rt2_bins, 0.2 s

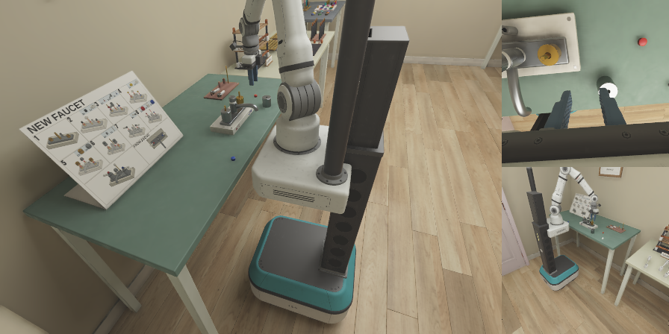R 336 -328 1005, 0 -1 -100, -4 -100 1, 37. Base. Camera -87 745 1457, 31 -70 -64, -93 -35 -8

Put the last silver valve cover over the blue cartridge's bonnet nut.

0 123 122 131 128 128 128 152 128 128 128
